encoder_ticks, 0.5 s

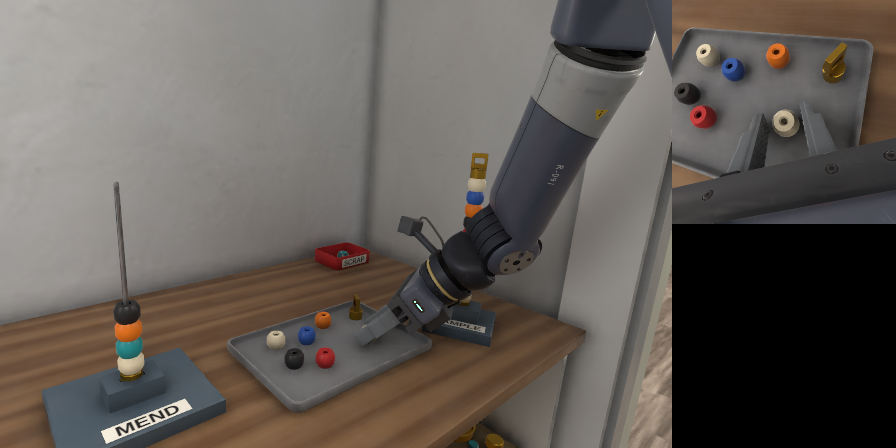R joints 28 47 104 85 39 44, 531 -93 23, 59 39 -71, 55 -84 0, 34. Torso joints 441. Base. Camera 104 268 314, 80 -55 -24, -56 -83 4
2366,2578,3230,3018,2486,2547,34,441,0,0,2048

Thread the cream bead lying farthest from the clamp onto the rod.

2365,2563,3230,3001,2487,2570,17,441,0,0,2048
